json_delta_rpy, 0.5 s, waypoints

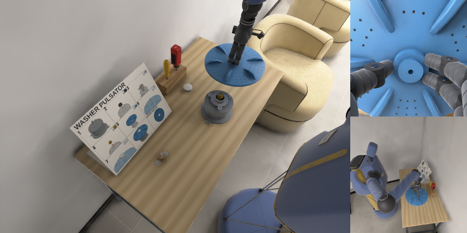R 609 -354 217, 1 0 -100, -20 98 0, 42, tips 0 -33 176, 15 32 177, -15 32 178. Base. Camera 334 503 940, 34 -45 -82, -80 -60 0

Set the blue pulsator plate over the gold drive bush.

{"arm": {"position": {"x": -32.7, "y": 157.0, "z": 17.5}, "rotation": {"roll": 0.5, "pitch": 0.4, "yaw": -8.1}, "grip": 0.18, "thumb": {"thumb_x": 0.0, "thumb_y": 30.2, "thumb_z": -11.5}, "index": {"index_x": 0.0, "index_y": -21.7, "index_z": -6.6}, "middle": {"middle_x": 0.0, "middle_y": -22.7, "middle_z": -6.8}}, "base": {"forward": 0.0, "left": 0.1, "turn_left": 0.0}}
